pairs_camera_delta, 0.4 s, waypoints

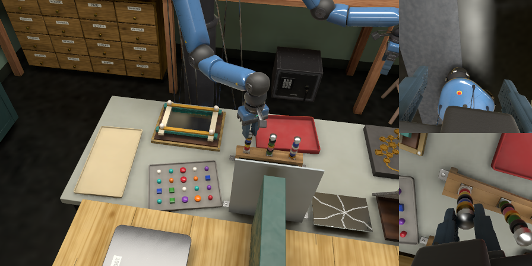R 180 -2 1261, -1 68 73, 93 -27 26, 24. L 803 -295 1519, 0 68 73, -40 67 -63, 94. Base. Camera 1078, 0 -68 -73

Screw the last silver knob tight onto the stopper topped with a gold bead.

R: position x=-1 y=+0 z=-1 rotation rx=-0.2 ry=+16.0 rz=+17.1 grip=-10 | L: position x=-1 y=-1 z=+0 rotation rx=-0.1 ry=+0.1 rz=+0.1 | base forward=+0 left=+0 turn_left=+0.0
